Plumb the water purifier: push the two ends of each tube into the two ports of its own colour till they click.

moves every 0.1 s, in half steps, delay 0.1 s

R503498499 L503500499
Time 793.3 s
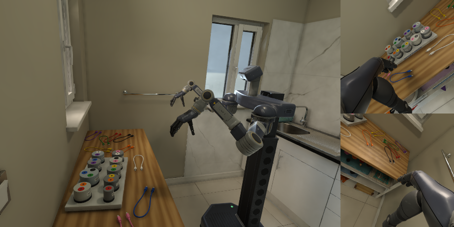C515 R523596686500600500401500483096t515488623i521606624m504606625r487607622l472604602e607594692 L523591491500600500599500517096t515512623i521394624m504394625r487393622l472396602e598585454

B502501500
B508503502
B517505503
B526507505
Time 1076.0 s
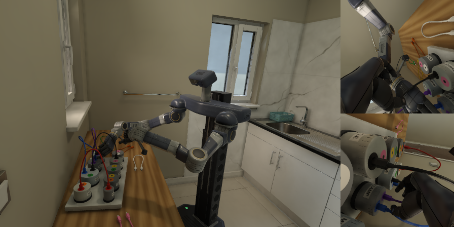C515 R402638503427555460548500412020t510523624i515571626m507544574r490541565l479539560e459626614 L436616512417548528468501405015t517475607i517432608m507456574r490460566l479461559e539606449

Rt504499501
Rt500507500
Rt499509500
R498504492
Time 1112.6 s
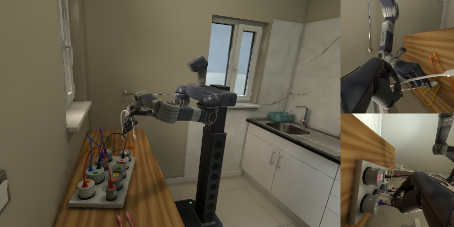C515 R422626566452557433574486435000t515536625i517552626m507544567r490541560l479541554e484613665 L435595563434574513478498402000t517461608i519446609m507455562r490457556l478458551e503557470

R451504425498506503500l500499501 L488546424506490526500t502485490e552544449
R452504426498506503500 L487548423506488526500e554548455
R456506436498504503500m500500501r500500501 L487548423504488525500t503484489i504515489e553558459
R463510444 L488546429504490525500e553570468
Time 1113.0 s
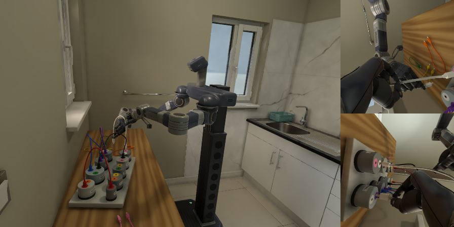C515 R411628550449556435572487432000t515536625i517552626m507544568r490541561l478540555e473611653 L431605547420560510487499401000t517461608i519446609m507455562r490457556l478458551e515567458

R469512454499502502500 L491538439503492523500t502485490i503514490
R475512463 L492528454503492515500
R489508480m500500499r500500499 L496516475500494507500
Rl501501499
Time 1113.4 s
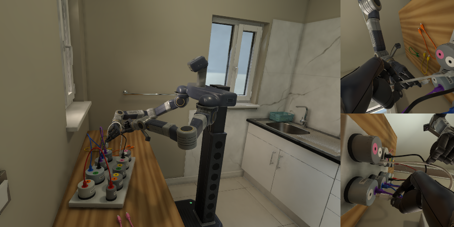C515 R404630540448555435572487431000t515536625i517552626m507544569r490541561l478540555e467609642 L428612534412548506493500400000t517461608i519446609m507455562r490457556l478458551e526581453

R502498504m500500498r500501498
hold
Rl500500499
hold
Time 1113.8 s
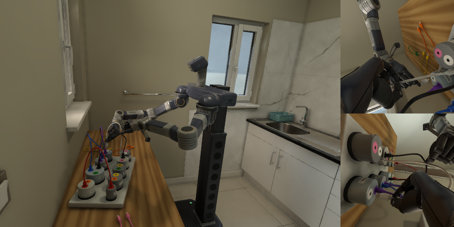C515 R404630540447555435572487431000t515536625i517552626m507544567r490542560l479541554e467609641 L428613534412547506494500400000t517461608i519446609m507455562r490457556l478458551e526581452

R502500501
L501498503
hold
hold
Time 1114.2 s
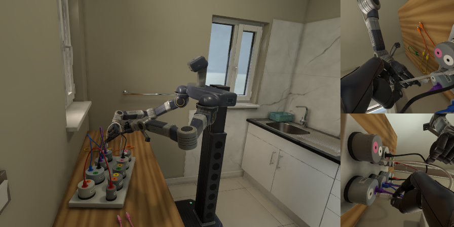C515 R404631540447555435572487431000t515536625i517552626m507544567r490542559l478540554e467609641 L428613534412547506494500400000t517461608i519446609m507455562r490457556l478458551e526581452

hold
R503506502495500501500 L503500502
R503512502492500502500
R503514502495500501500
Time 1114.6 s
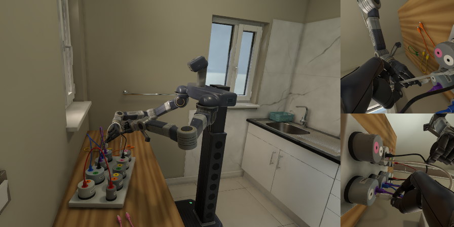C515 R404632540447553434572486432000t515536625i517552626m507544567r490542559l478540554e467610641 L428613534412547505494500400000t517461608i519446609m507455562r490457556l478458551e526581452

R503510502497500501500
L502498501
R502500501
hold
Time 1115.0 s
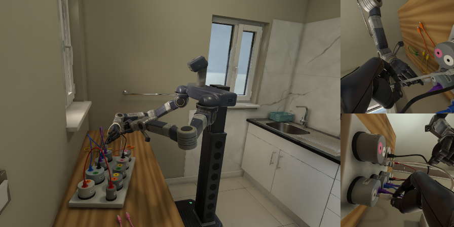C515 R404634541447552433572485432000t515536625i517552626m507544567r490542559l478540554e469613641 L428613534412547506494500400000t517461608i519446609m507455562r490457556l478458551e526581452

hold
R503504499498500499500
R503510499496500500500e499502497
R502514501e500504496
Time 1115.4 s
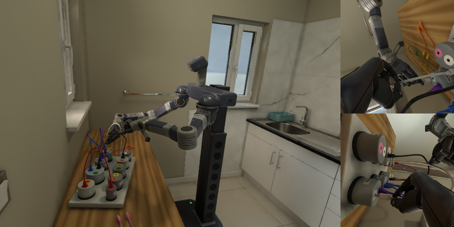C515 R404635540447551432572484432000t515536625i517552626m507544567r490542559l478540554e469613641 L428613534412547506494500400000t517461608i519446609m507455562r490457556l478458551e526581452

R501512503
Rt501511497i502489496
R503508499t501512496i502487495m500500499r500500499
Rt501513496i502486495
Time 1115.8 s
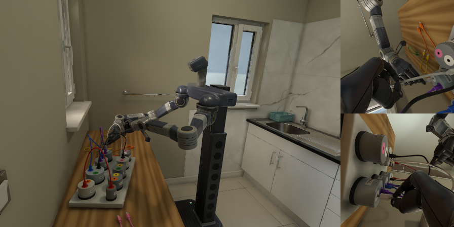C515 R404636541447550432572484432000t515536625i517552626m507544567r490542559l478540554e469614640 L428612534412547505494500400000t517461608i519446609m507455562r490457556l478458551e526581452

Rt501514495i503485494
Rt501515495i503484494
Rt501517494i503483493
R501512503t501518494i502482492
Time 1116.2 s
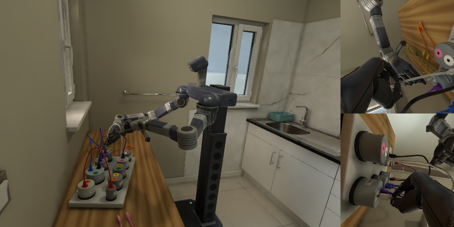C515 R404636540447550431572484432000t516536625i519551626m507544566r490542559l478540554e469614640 L428613534412547506494500400000t517461608i519446609m507455562r490457556l478458551e526581453

R498520503t501519493i501481491
R498524503t502520493i503480491l500501499
R499524502t502519493m500501499r500501499
R500526500t502520493i504478491
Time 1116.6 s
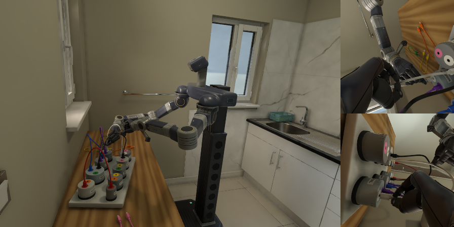C515 R404637541447549431572483432000t515538624i516552626m507544566r490542559l478541553e470614640 L428612534412547505494500400000t517461608i519446609m507455562r490457556l478458551e526581453

R500524500t503521492i505477490
Rt504521492i505475489m500500499r500500499
Rt505522491i505474488l500500499
hold
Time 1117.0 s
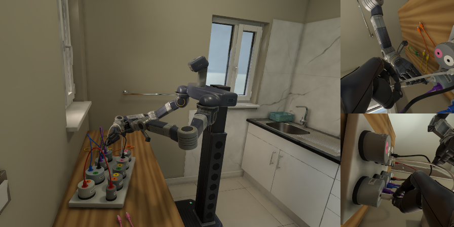C515 R404637541447549431572483432000t512539624i516553626m507545565r490542558l478541553e470615639 L428612534412547505494500400000t517461608i519446609m507455562r490457556l478458551e526581453

R501526503t505523490i505473487m500500498r499501499
R500534504504500498500
R500542504
R497542505
